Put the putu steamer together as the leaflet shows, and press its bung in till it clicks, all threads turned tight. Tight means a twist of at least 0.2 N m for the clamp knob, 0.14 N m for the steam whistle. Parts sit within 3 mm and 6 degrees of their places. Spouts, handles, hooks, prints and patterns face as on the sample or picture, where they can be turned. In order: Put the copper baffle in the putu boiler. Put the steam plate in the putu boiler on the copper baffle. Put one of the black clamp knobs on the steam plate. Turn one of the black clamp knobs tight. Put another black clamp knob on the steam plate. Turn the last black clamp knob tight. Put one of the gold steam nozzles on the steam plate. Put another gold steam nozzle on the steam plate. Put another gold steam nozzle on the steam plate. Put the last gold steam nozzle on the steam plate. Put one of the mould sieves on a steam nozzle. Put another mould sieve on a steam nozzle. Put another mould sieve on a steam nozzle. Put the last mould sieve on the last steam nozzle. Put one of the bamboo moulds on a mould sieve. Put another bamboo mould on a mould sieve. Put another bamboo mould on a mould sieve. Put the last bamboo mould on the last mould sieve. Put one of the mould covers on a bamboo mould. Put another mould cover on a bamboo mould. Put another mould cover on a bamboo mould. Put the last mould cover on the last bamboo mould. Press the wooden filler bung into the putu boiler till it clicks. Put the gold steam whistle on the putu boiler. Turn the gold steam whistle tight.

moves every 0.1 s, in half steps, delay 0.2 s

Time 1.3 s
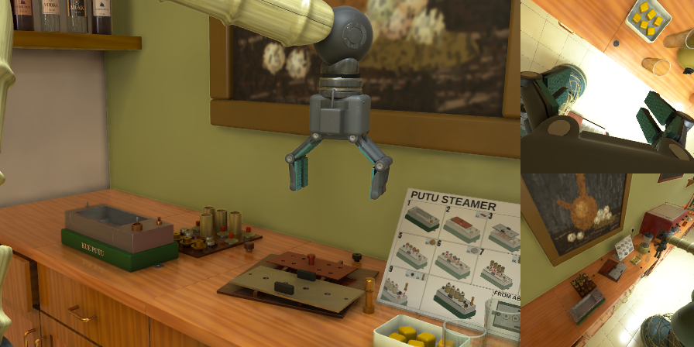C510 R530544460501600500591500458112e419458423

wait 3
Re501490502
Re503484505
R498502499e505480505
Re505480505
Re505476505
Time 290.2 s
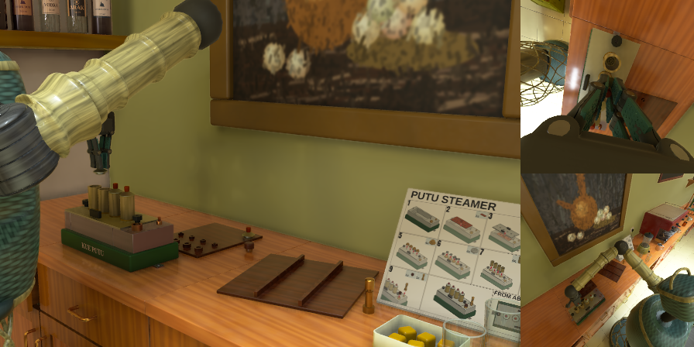C510 R382568658501600500567499574009e464475577

R500514500e501510504
R500512500
R500508500
R500506500
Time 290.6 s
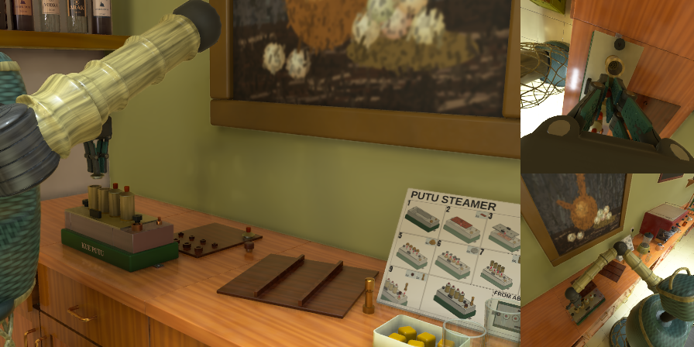C510 R381571658500600500568500574009e463476578

hold
hold
hold
R512504493
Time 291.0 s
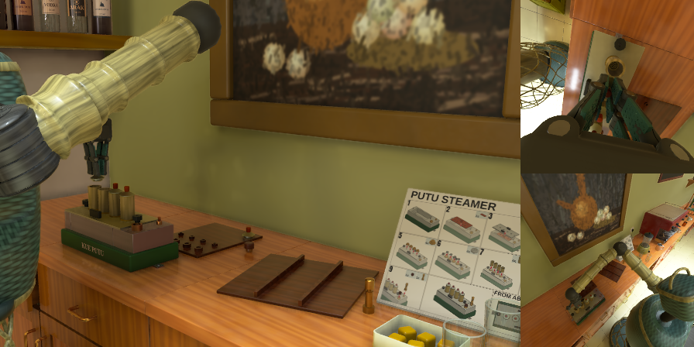C510 R381572658500600500567500574009e463477579

R522510487
R527518485
R525522486e521512491
R515522492
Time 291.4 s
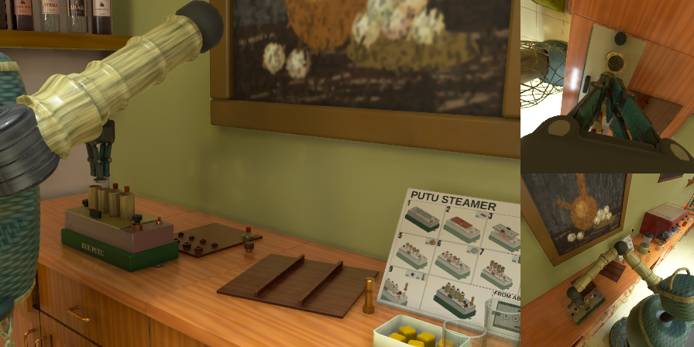C510 R384574657500600500567500574009e465477577

R505520497
R498516499
R498514499
R498510499
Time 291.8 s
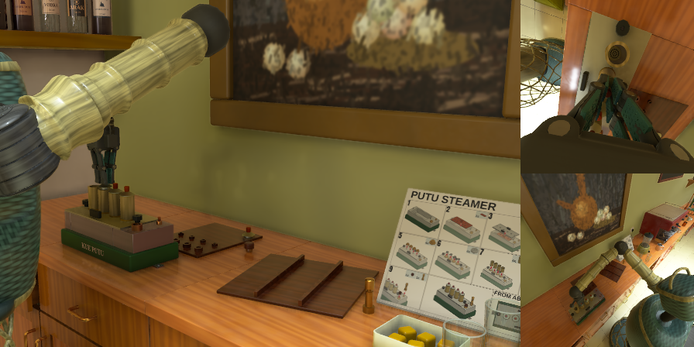C510 R387579655500600500567500574009e468479576

hold
hold
R500500500
hold
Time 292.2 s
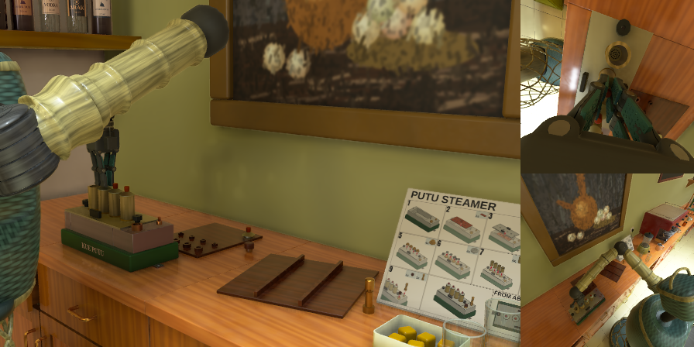C510 R387580655500600500567500574009e468479577

hold
hold
R500500500500500500515
hold
hold
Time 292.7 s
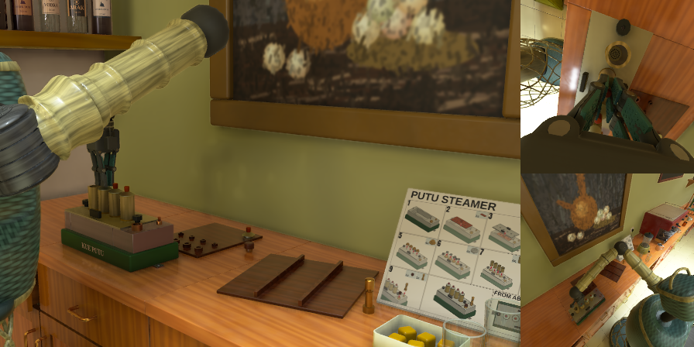C510 R387580655500600500567500574009e468479577

hold
hold
hold
R498490499
R502476501
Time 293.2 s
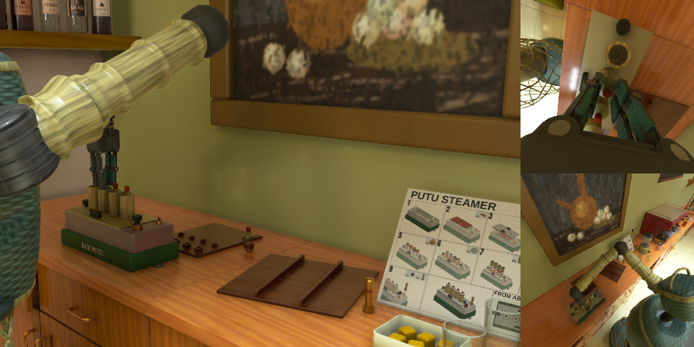C510 R387580655500600500567500574024e468479577

R516460502
R536454506500500500504e519488476
R566478510e534506474
R593512517e544522475
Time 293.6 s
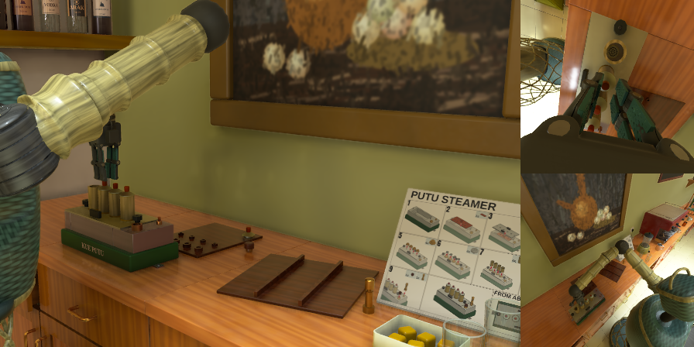C510 R389574656500600500567500574024e468477575

R605530519e546528475
R605532519e547530474
R603530518e542532476
R603530518e539532478
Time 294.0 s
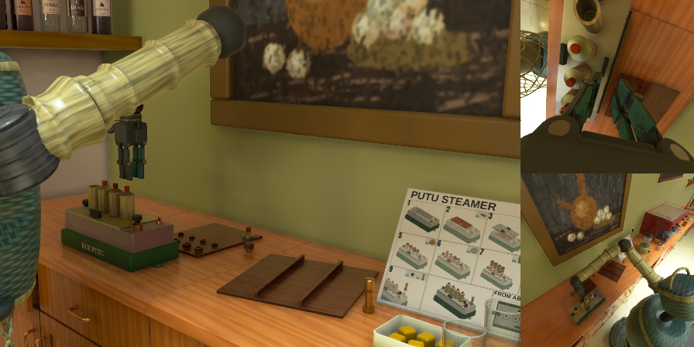C510 R409576659499600500567500574028e477480569

R601530518e534532481
R603532518e533530480
R601530518e530532483
R603530518501500498500e527532485
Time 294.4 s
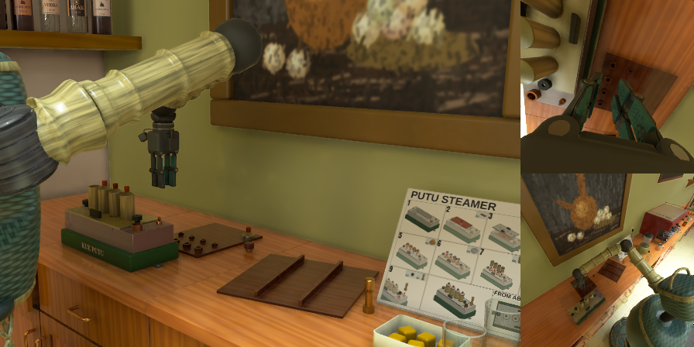C510 R431582664499600500567501574028e486487564

R603530518e525534486
R601530518e522532487
R600530520e519534491
R601532518e518538495
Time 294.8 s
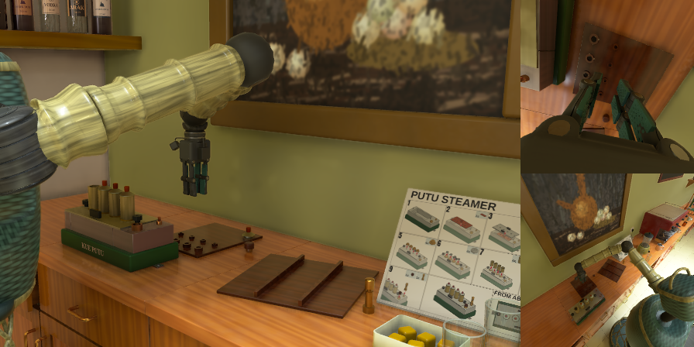C510 R454589668500600500567501574028e493495561

R603530518e516538496
R601532518e513540499
R593540517
R579550516
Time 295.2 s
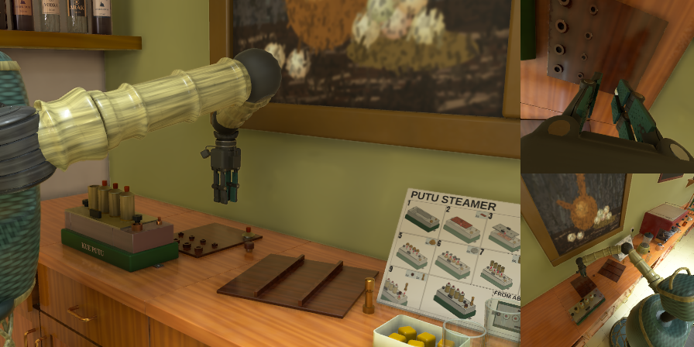C510 R476596673499600499567501574028e497503559

R547552511
R517548505
R502536501e501522504
R498524499e501516502
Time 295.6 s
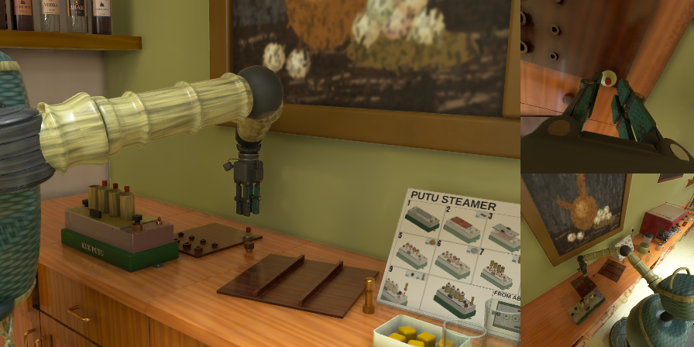C510 R491606675499600499567501574028e498512561

R498514499e501512502
R498510499
R498508499
R500506500
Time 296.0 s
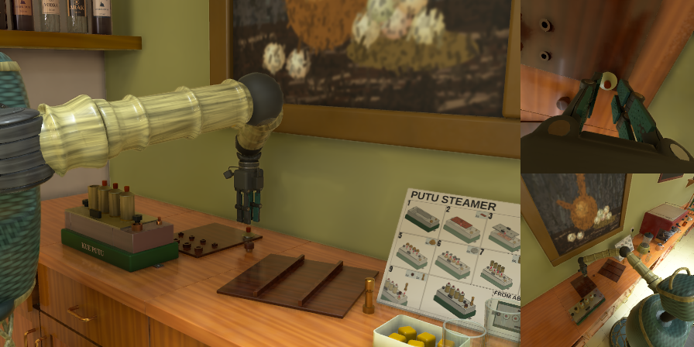C510 R491612675500600500567500574028e498516561

hold
hold
hold
hold
R499514502
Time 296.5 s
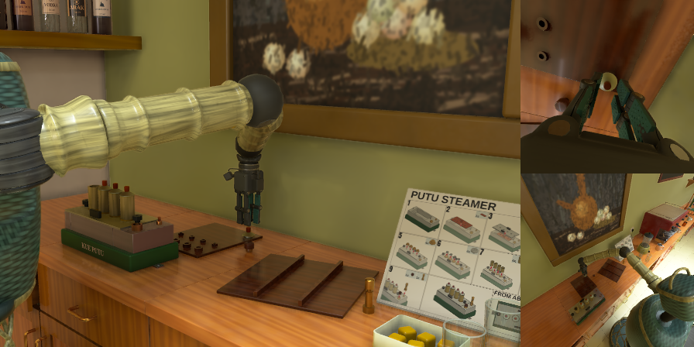C510 R491613675500600500567500574028e498517562

R499528502
R500534500
R500526500
R498514499
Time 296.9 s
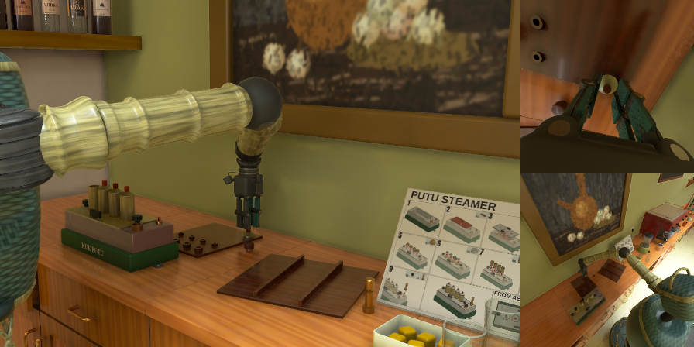C510 R491617676500600500567500574028e497518562

hold
R500500500
R500500500500500500479
hold
hold
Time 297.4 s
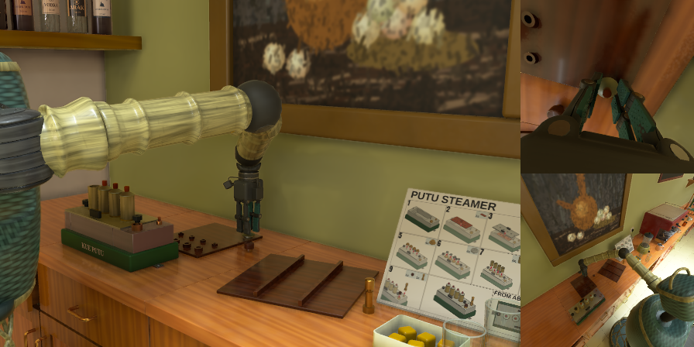C510 R491619676500600500567500574028e497520563

hold
hold
hold
R500486500500500500497
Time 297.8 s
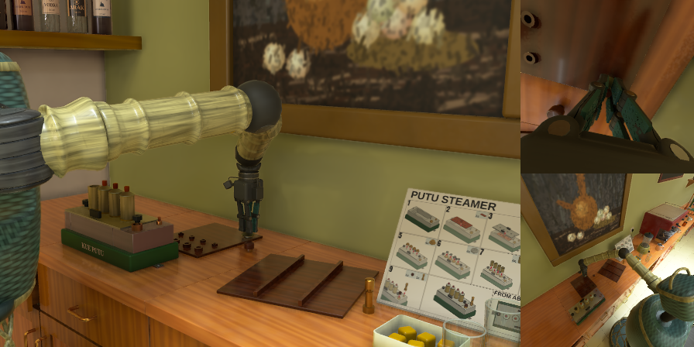C510 R491619676500600500567500574009e497520563

R496472499
R480456499e502476494
R457448498e499470498
R428448497e494460500
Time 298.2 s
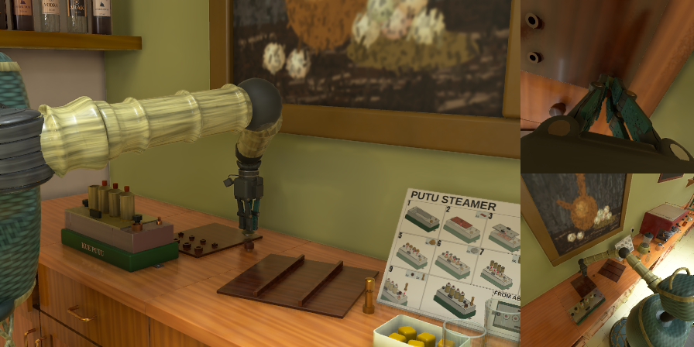C510 R491617676500600500567500574009e497518563

R405454497e488460505
R397458496
R398462494
R398460494e477462516
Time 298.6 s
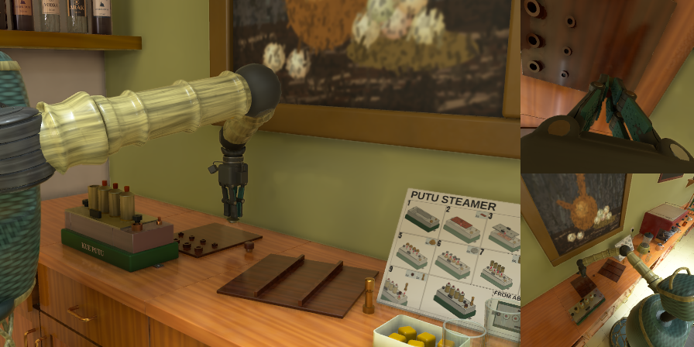C510 R476606675500600500567500574008e496510562

R397460496e476470518
R395460496e474470520
R395458496
R398460494
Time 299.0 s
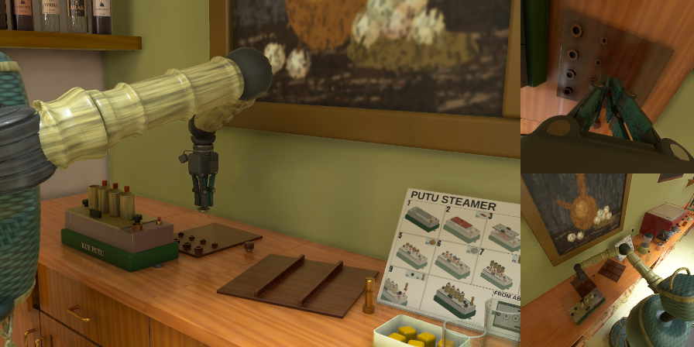C510 R454598673501600500567499574008e491502565

R398460494e464468523
R397460496e464474525
R399460497e459472528
R398460494e458470526
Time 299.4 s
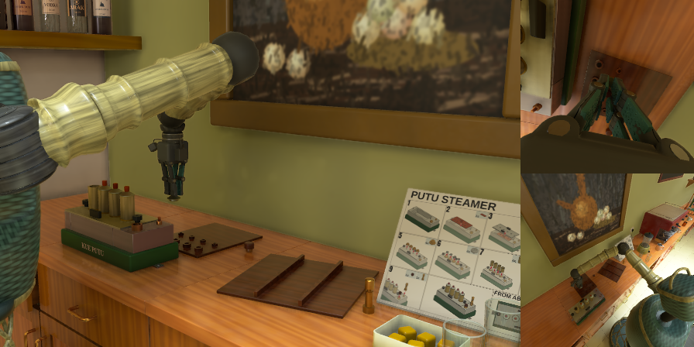C510 R431589672501600500567499574008e484493570

R396460494e455472527
R398460494e451470528
R397460496e449472527
R399460497e447474527
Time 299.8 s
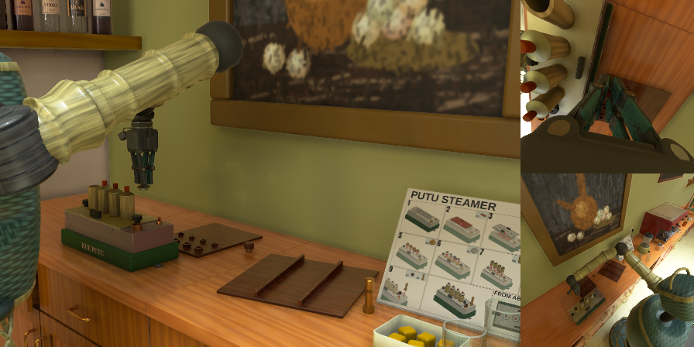C510 R409580670501600500567500574008e474487575

R400460495e447476527
R402460494e445476526
R408466495e446480524
R430486497e459492522
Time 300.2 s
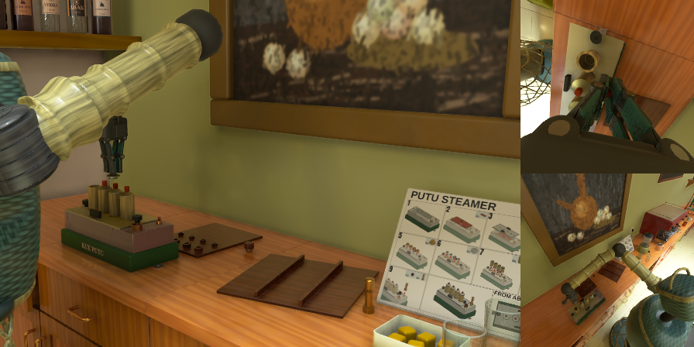C510 R389573669500600500567500574008e462480581

R457504498
R482516499
R496520499
R500516500
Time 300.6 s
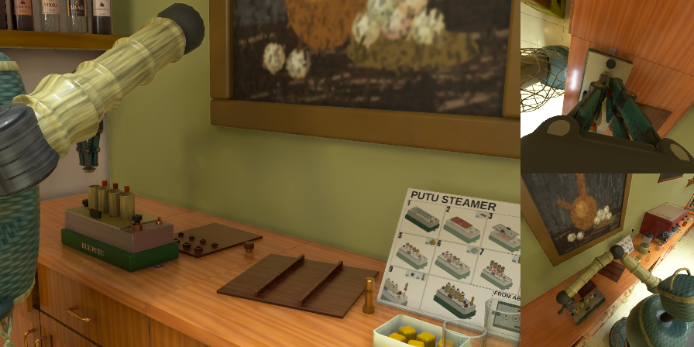C510 R371568668500600500567500574008e453478586

R500510500
R500506500
R500506500
hold
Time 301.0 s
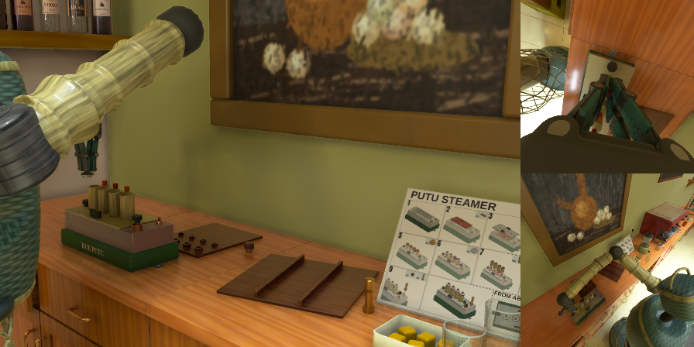C510 R370572668500600500567500574008e452479587

hold
hold
R512504493
R522508487
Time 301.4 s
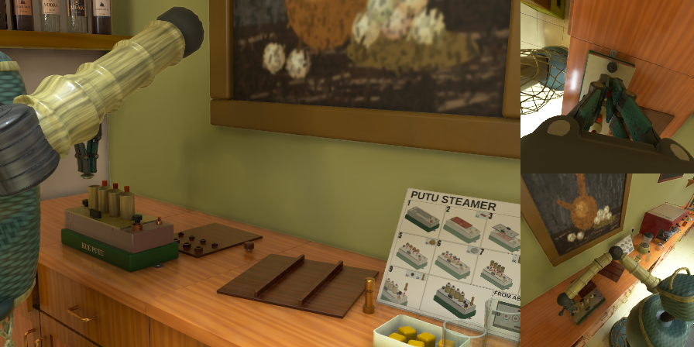C510 R370573668500600500567500574008e452479587

R527514485e526508489
R525520484
R515522492
R505520497
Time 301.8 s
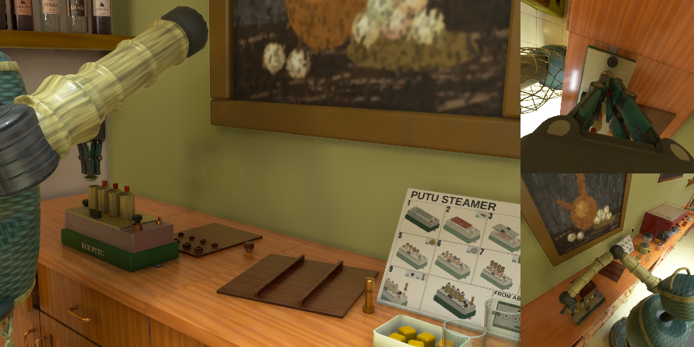C510 R374574666500600500567500574008e456480585

R498518499
R498514499
R500508500
hold
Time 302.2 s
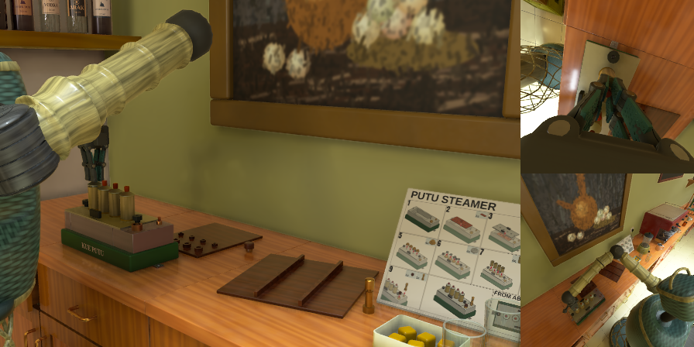C510 R376579665500600500567500574008e458481585

hold
R500502500500500500515
hold
hold
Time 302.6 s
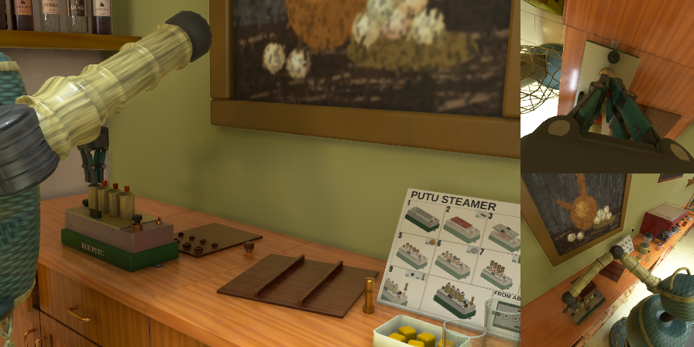C510 R376580665500600500567500574008e457482585

hold
hold
hold
R500486500
R502472501e504492493
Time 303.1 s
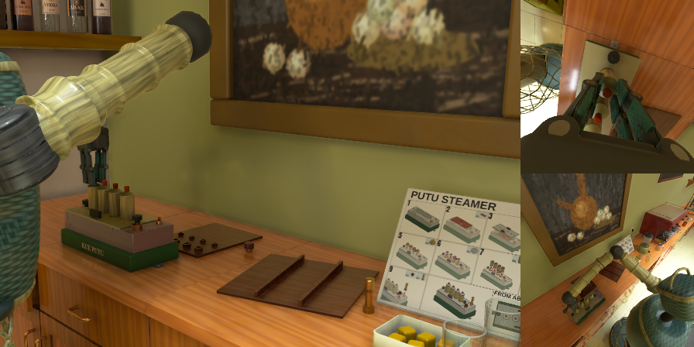C510 R376580665500600500567500574024e457482585

R509450498e511482484
R524442494500500500520e517476476
R559464489e539484465
R590500483e559502458
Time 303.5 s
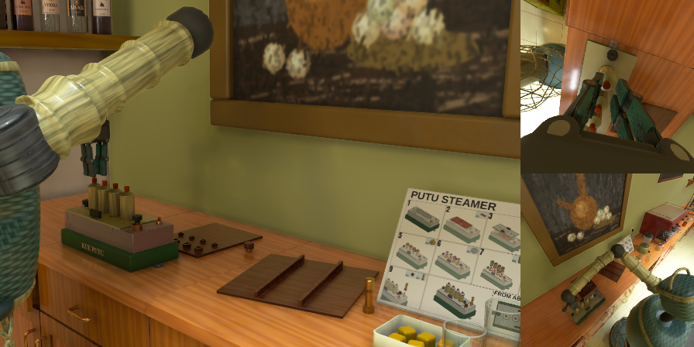C510 R378572664500600500567500574024e458480583

R604522483e566514458
R604532483e564518457
R602534483e562520457
R603534481e560522454
